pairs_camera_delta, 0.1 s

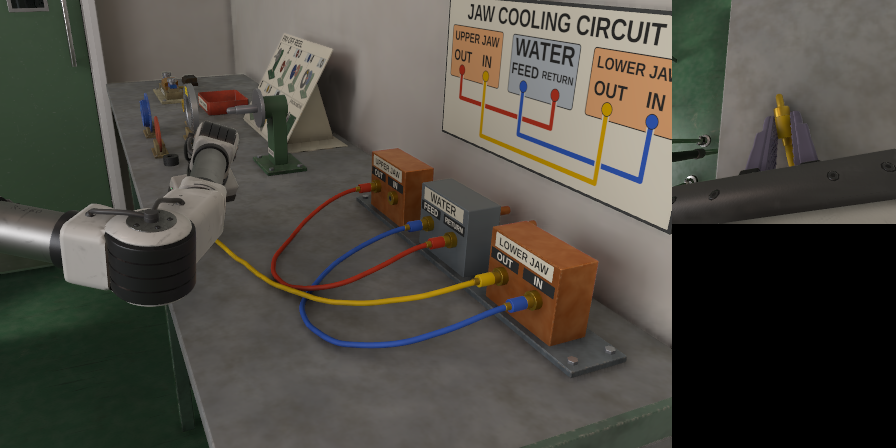R -268 -11 1173, -32 53 78, 85 -21 49, 16. Base. Camera 1334, -1 -92 -39

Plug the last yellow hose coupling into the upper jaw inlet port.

position x=+14 y=-25 z=-13 rotation rx=+0.0 ry=+4.8 rz=+2.0 grip=-16 | base forward=+0 left=+0 turn_left=+0.0
